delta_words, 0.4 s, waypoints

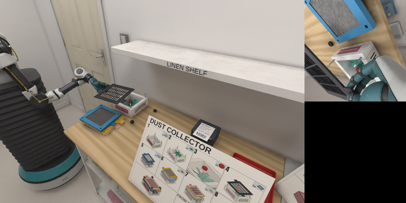R -312 478 915, 94 -23 -26, 19 96 -19, 0, tips 16 39 124, 23 55 125, 6 53 124, -10 43 56, -22 42 51. Base. Camera 647, -1 55 83, 100 1 0

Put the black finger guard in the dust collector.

R right 89 down 29 away 93 tipaway 1 cw 4 tipleft 2t498517493i499492497m500497499r500500500l501499501 B500500500
